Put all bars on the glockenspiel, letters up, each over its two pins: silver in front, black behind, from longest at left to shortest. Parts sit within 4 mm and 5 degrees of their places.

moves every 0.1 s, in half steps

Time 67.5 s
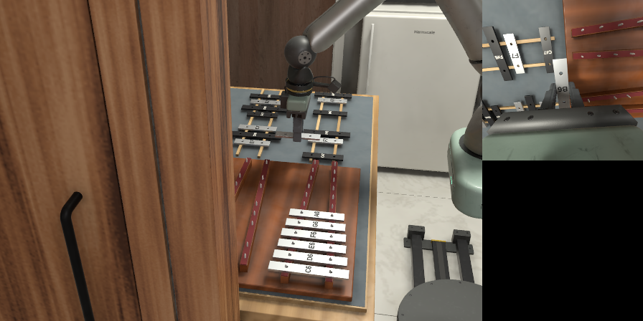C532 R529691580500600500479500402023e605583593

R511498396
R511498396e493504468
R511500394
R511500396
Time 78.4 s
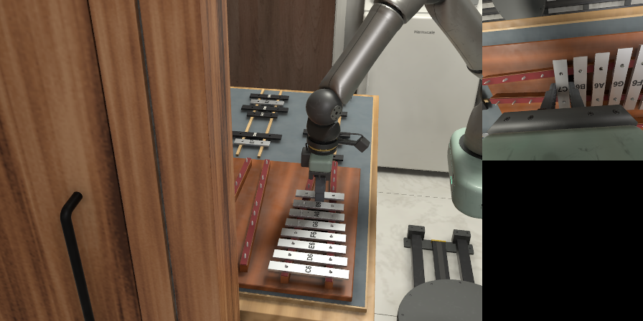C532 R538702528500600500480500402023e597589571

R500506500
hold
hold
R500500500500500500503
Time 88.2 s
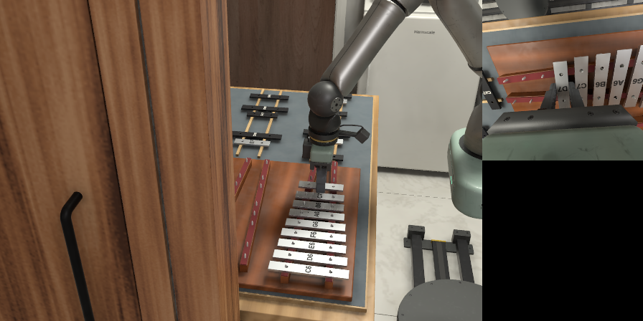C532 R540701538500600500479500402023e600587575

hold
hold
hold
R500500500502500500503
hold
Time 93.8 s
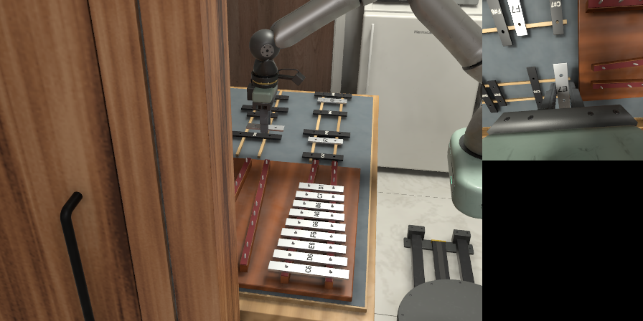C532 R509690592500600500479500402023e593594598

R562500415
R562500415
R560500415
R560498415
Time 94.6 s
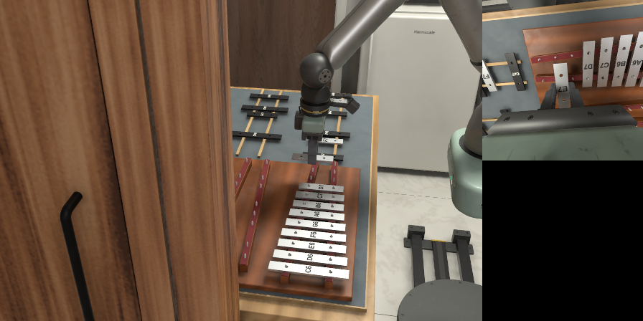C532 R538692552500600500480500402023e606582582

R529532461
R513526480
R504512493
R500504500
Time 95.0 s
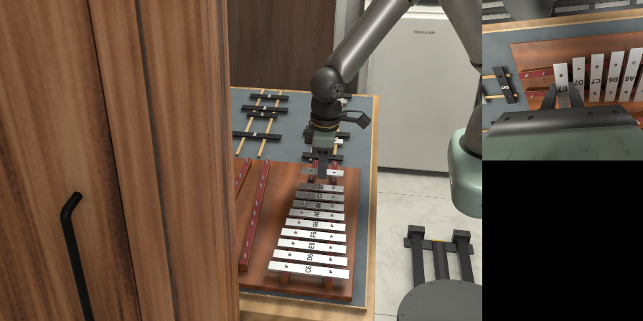C532 R542697546500600500480500402023e605583580

hold
R500500500
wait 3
R502506502
R502514502500502498500
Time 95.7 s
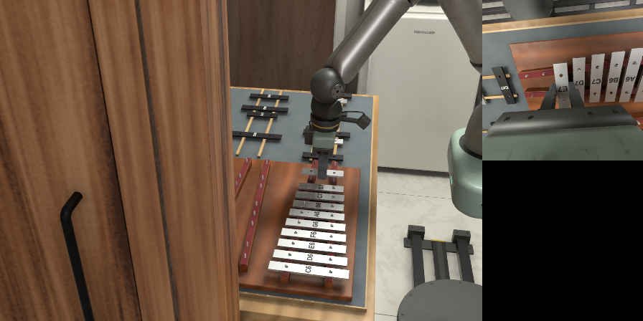C532 R542698546500600500480500402023e605583580

R500518502
R500518500
R500516498
R500512498
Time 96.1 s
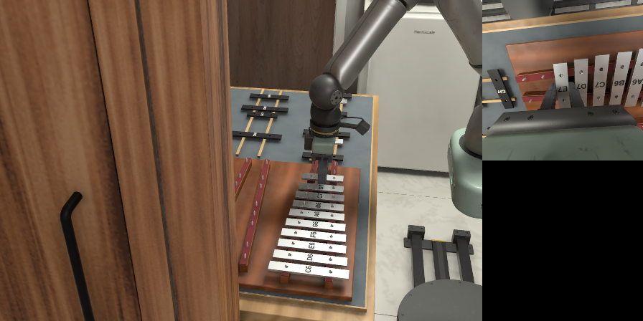C532 R542702546501600500479500402023e602585579

hold
hold
hold
R500500500500500500503
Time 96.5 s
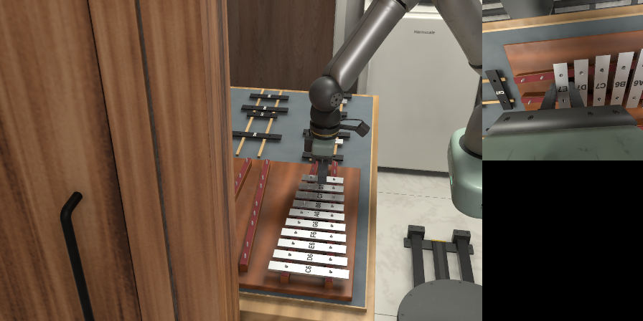C532 R542702546501600500479500402023e602585579

hold
R500498500
R500490500
R500478502
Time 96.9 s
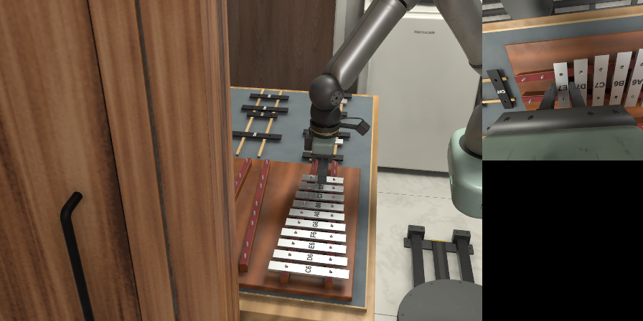C532 R542701546501600500479500402026e603585579

R501462513
R504450528
R510456556
R515472583500500500505
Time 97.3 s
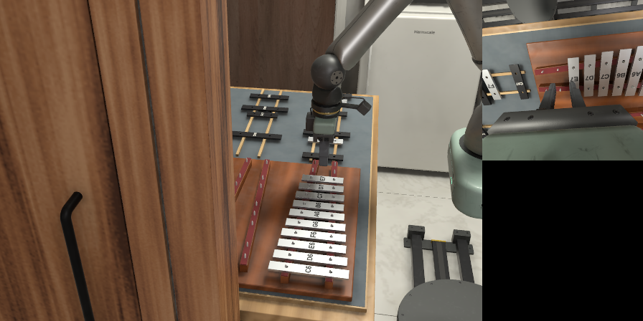C532 R543691556501600500479500402026e609580583

R515486598
R517496602e528486539
R517500602e524490538
R515500601e524492532
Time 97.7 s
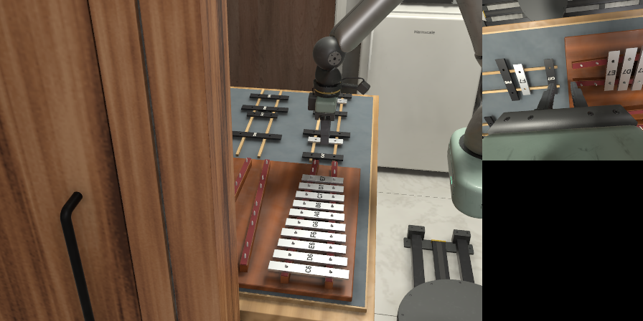C532 R547690578501600500479500402031e616577591

R515502600e522494529
R517506600502498500500
R516524594
R512544578
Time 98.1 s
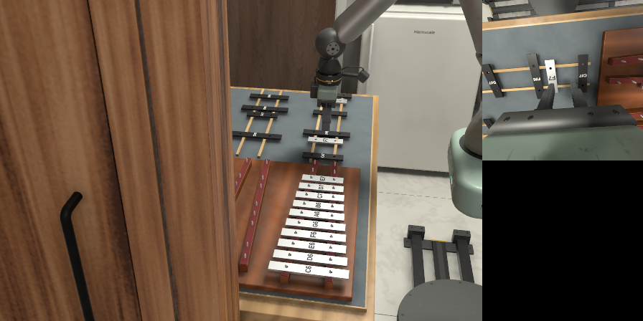C532 R550694599500600500480500402031e619576598

R507554551
R505548524
R501532506
R500514502
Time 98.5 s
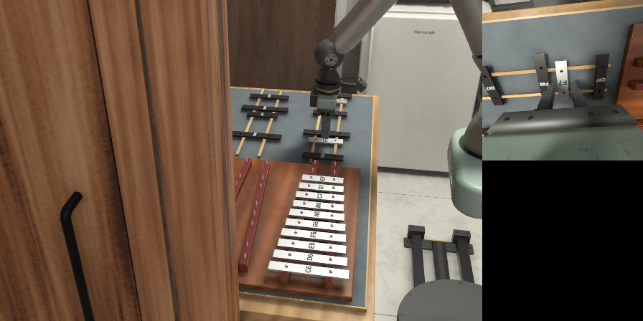C532 R551703605500600500480500402031e614580602

R500504500
hold
hold
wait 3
R500510498
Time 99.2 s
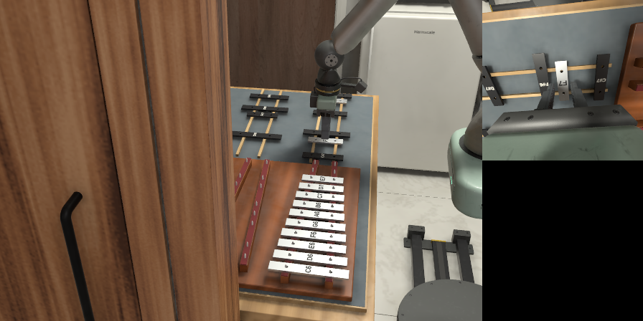C532 R551703605500600500480500402031e614580602

R502520498
R500524500
R500522500
R500518500
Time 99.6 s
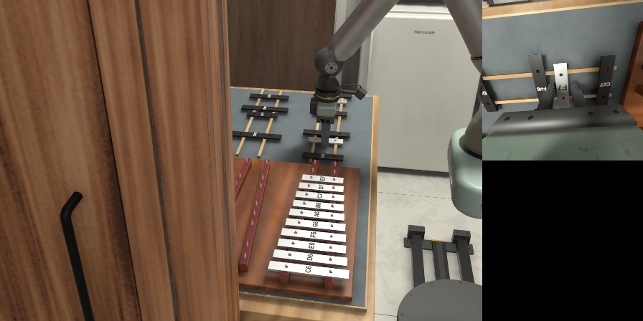C532 R551708604501600500480500402031e611582603

R500510500
hold
hold
R500500500500500500497
hold
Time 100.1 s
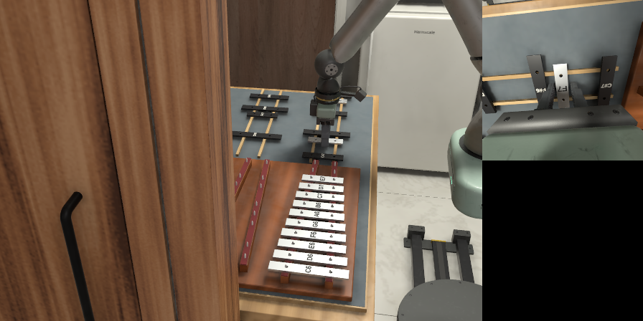C532 R551709604500600500480500402031e610582603

hold
R500500500500500500497
hold
R500500500500500500497
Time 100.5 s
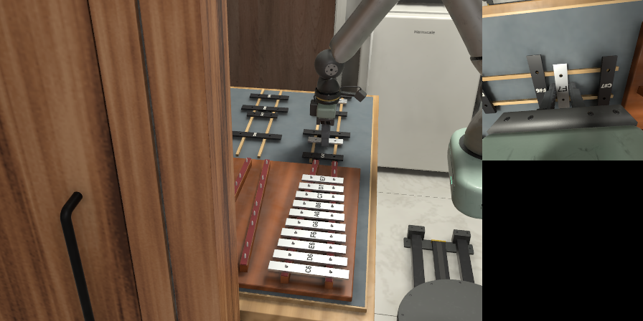C532 R551709604500600500480500402025e610582603

hold
R500500500500500500497
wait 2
R500498500
R500490500
R500476500
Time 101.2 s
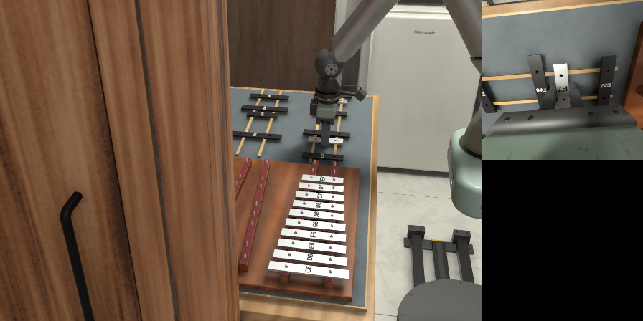C532 R551708604500600500480500402023e611582603

R500452498
R500434492
R494430464
R488436434
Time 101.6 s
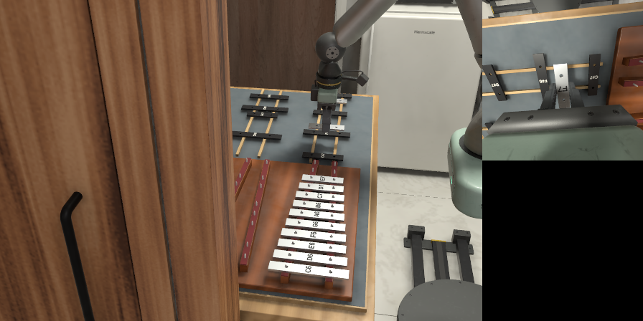C532 R551697603500600500480501402023e618577599

R485460411
R485488400
R482500396
R482502394
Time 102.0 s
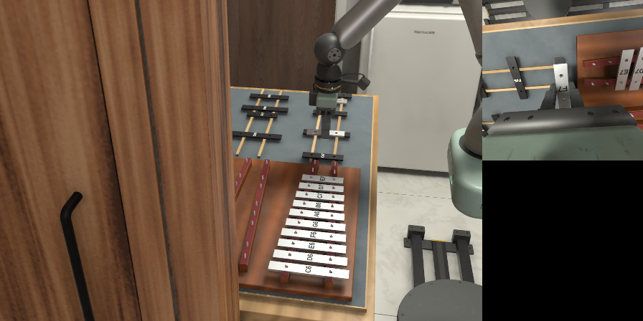C532 R547690579500600501480501402023e618576591

R484506394
R485514400
R488524424e465518482
R491532449
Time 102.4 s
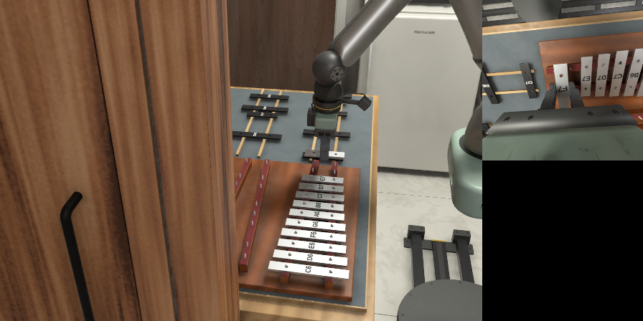C532 R544693558501600501480501402023e610580585

R495526476
R500512492
R500504500
hold
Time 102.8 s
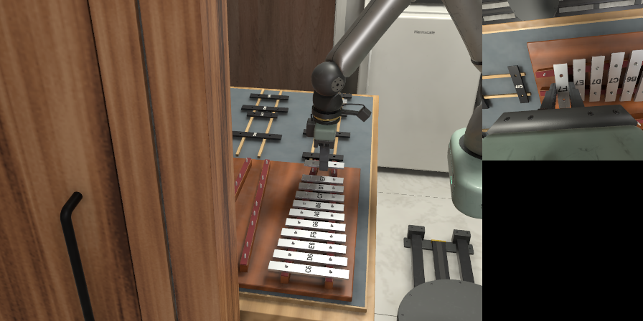C532 R544697555501600501480501402023e607582584

hold
hold
R500506502
R502512502500502502500
R502518500
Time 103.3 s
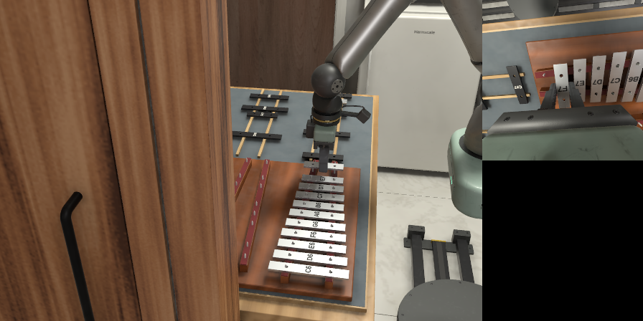C532 R543699555500600500479500402023e607582584

R500518500
R500516500
R500510498
R500506498
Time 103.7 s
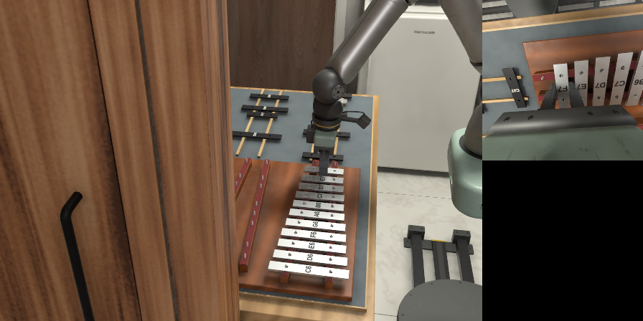C532 R544702555500600500479500402023e605583584

hold
hold
R500500500500500500503
hold
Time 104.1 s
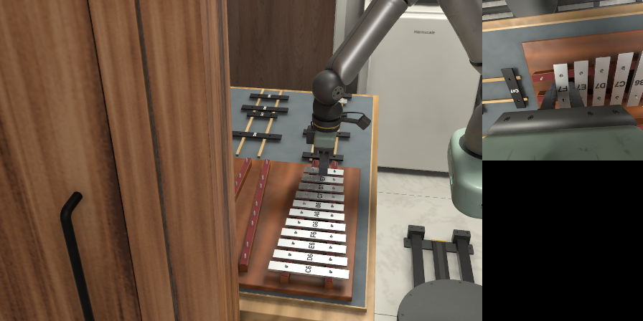C532 R544702555500600500479500402023e605583583

R500498500
R500488500
R502476502
R503458515
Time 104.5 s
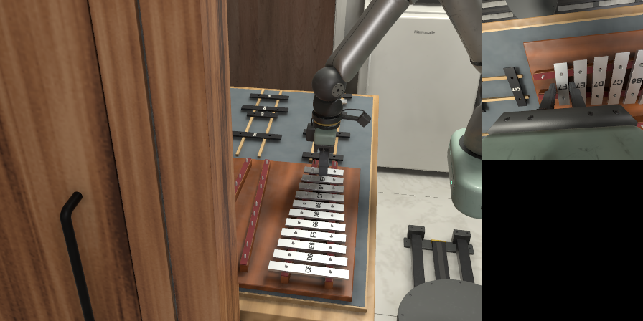C532 R544700555500600500479500402026e606582584

R505446534
R512458566
R519476592500500498505
R520490603
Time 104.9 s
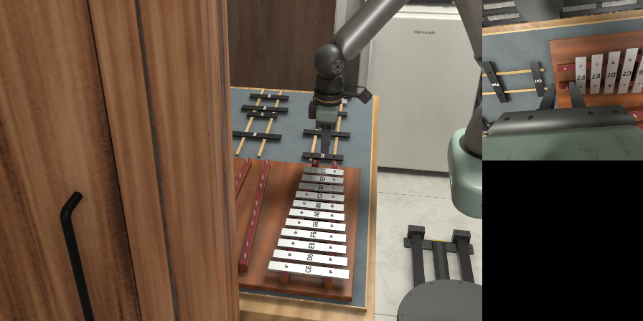C532 R546691569500600500479500402027e615577589

R520498605500500500500
R520500607
R520500607
R520500605
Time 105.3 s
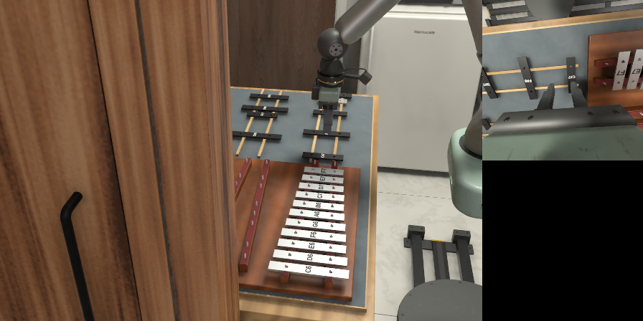C532 R550690593500600500479500402031e621575595

R520500607
R520500607
R520500607
R520500605
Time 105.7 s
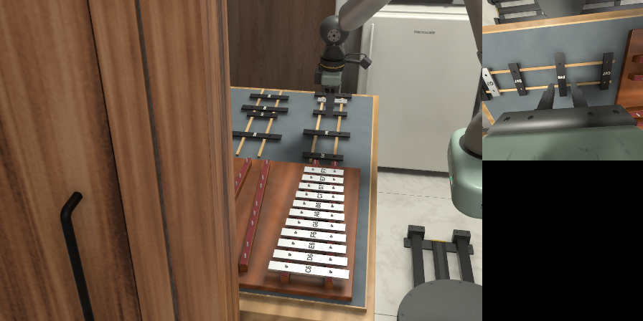C532 R555690616500600500479500402031e624575602

R520500605
R520500605e505510544
R520500607
R520500607500498500500
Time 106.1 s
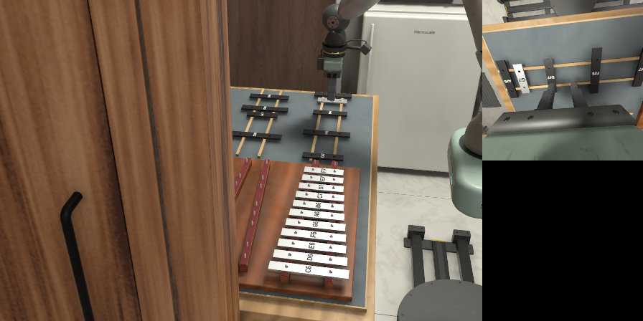C532 R559690640500600500479500402031e625577611

R518506604
R519522598
R518540588
R511550560
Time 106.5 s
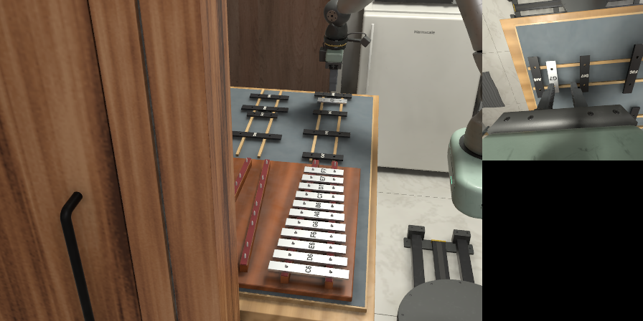C532 R563695662500600499480500402031e623582622

R506552530
R502536511
R500518502
hold
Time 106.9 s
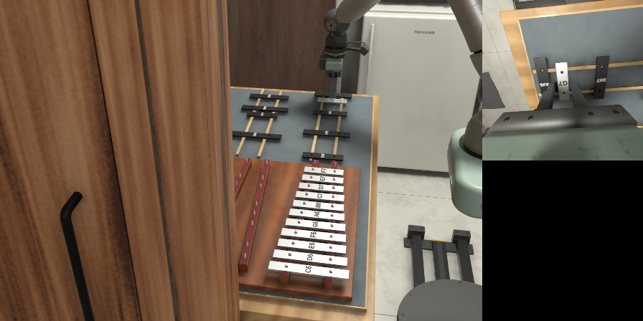C532 R564703666500600500480500402031e621586627

hold
hold
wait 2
R498500498
hold
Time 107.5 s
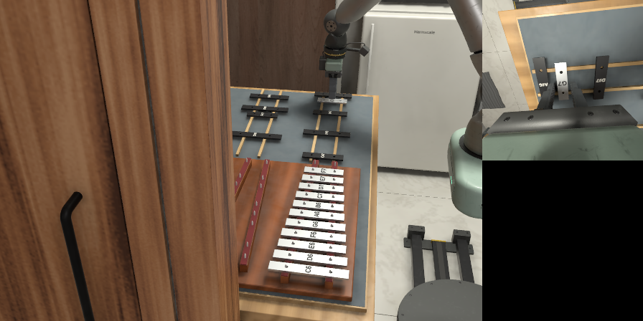C532 R564703666500600500480500402031e621586627

hold
hold
R500510500
R500520500500502500500
R500524500
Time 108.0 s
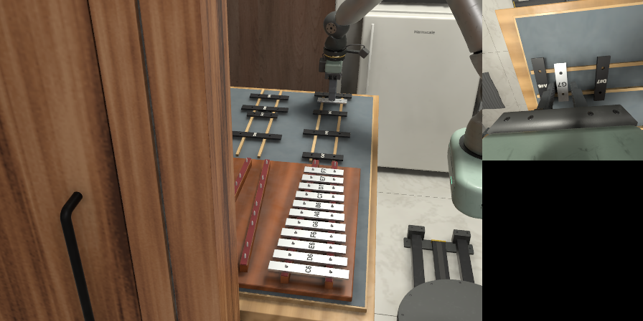C532 R564705666500600500479500402031e620587627

R500522500
R500516500
R502510500
R502504500
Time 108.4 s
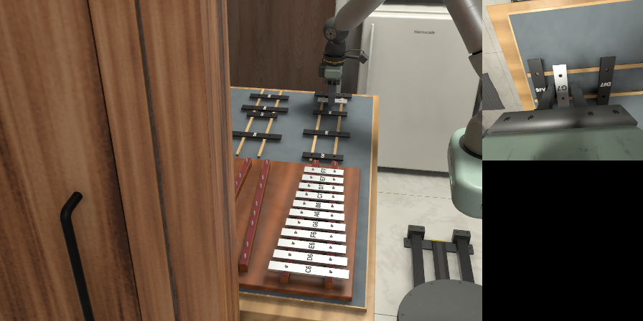C532 R564709666500600500479500402031e618588629

hold
R500500500500500500497
hold
R500500500500500500497
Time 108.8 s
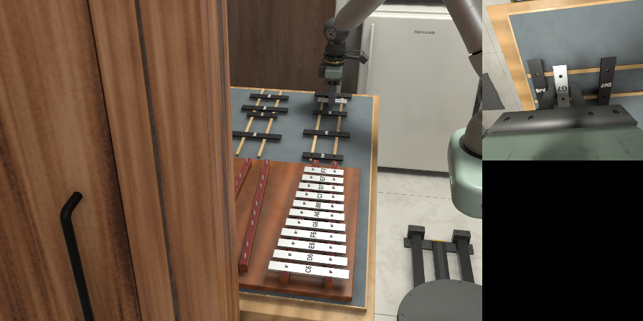C532 R564709666500600500479500402028e618589629

R500500500500500500497
hold
R500500500500500500497
hold
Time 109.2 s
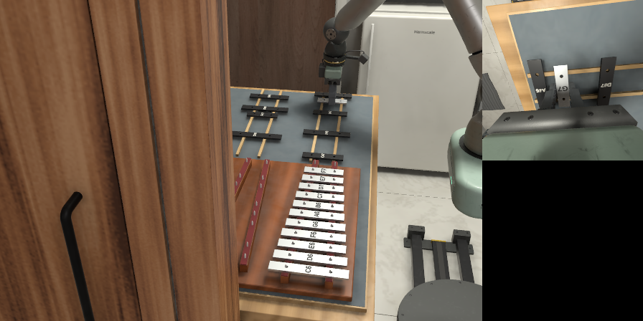C532 R564709666500600500479500402023e618589629

R500500500500500500497
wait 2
R500498500
R500490500
R500478500
R500456498
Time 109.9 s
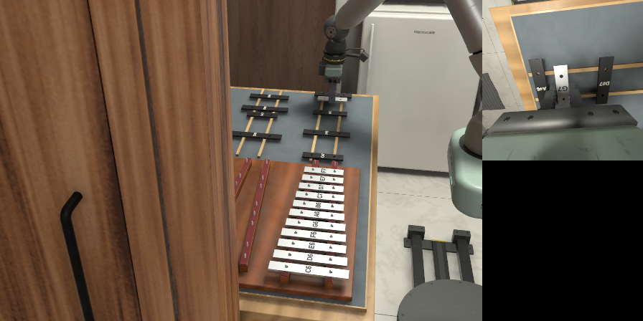C532 R564708666500600500479500402023e619587628

R497438493
R494430470
R488434442
R485456419
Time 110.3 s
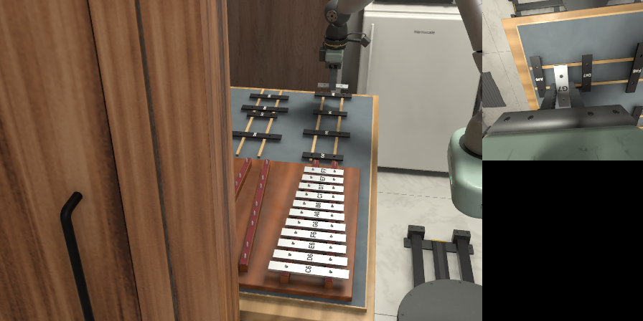C532 R562692659500600500479500402023e624581619

R482484406
R481498400
R481500398
R481500400
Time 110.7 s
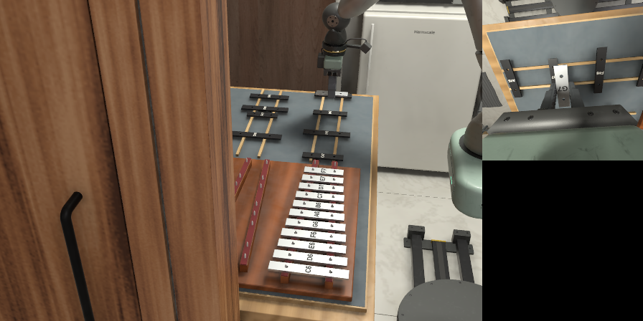C532 R559690640500600500479500402023e625577609

R481500400
R481500400
R481500400
R479500399e493498476
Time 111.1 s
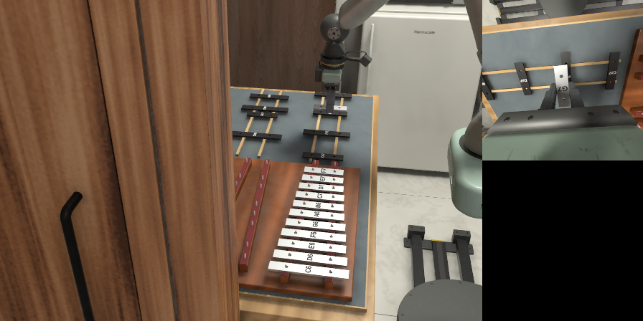C532 R554690615500600500479500402023e624575601

R481500400e490500479
R481500400
R479500399
R481500400
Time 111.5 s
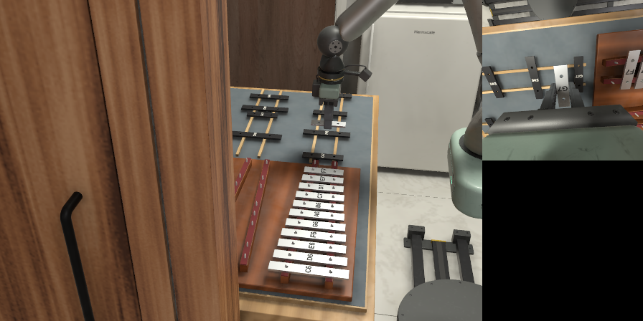C532 R550690592500600500479500402023e621575595

R481500400
R481506400
R482516406
R487526430500498500500
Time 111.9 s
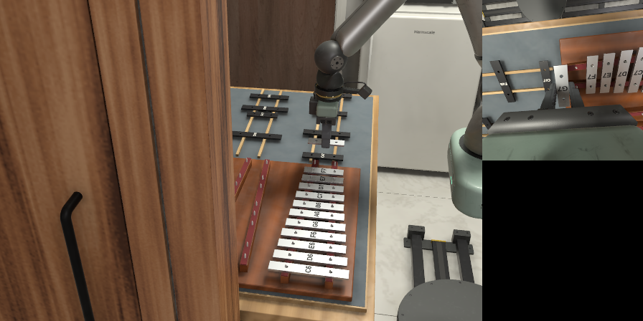C532 R546692570500600500479500402023e615577589

R491530455
R496524479
R499512494
hold
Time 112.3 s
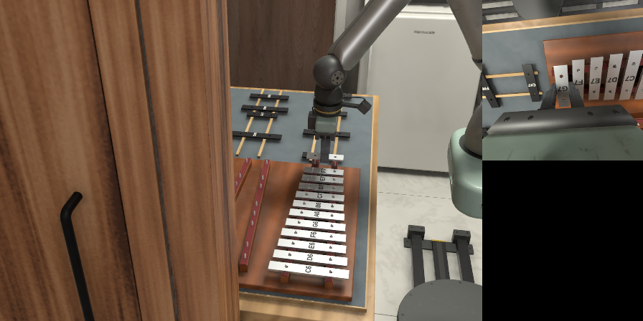C532 R545697563500600500480500402023e610580587

hold
hold
R500506502
R502514502500502500500
R502520502
